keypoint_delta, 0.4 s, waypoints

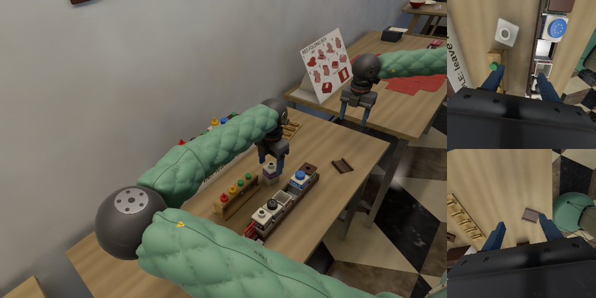R 441 626 876, 0 100 0, 74 0 -67, 70. L 102 648 673, 0 100 -1, 62 0 -79, 68. Camera 807, -6 64 77, 100 9 0

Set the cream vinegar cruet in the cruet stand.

R500500500 L538522627490501495509500508
